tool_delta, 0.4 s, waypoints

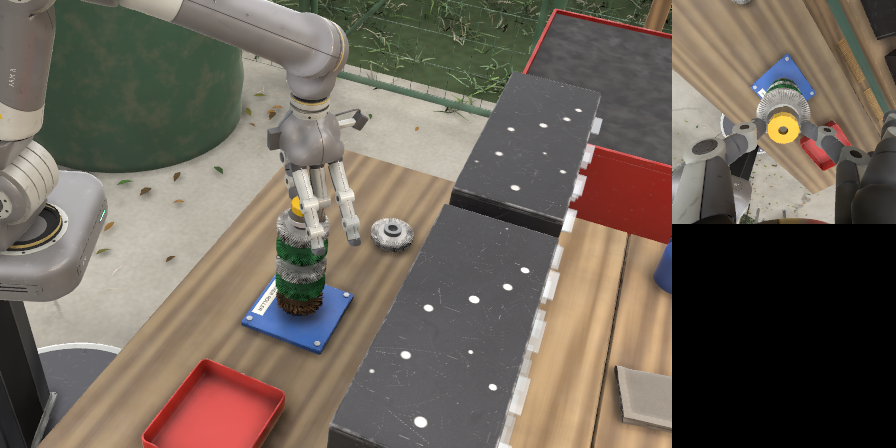R -1 748 955, 0 100 0, 42 0 -91, 47, tips 0 -37 176, 30 125 157, 0 34 178, -30 124 157. Camera 1012, 4 64 77, 100 -7 0

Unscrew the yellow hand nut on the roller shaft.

R499499500500500589501t500500500i500499500m500499500r500501499
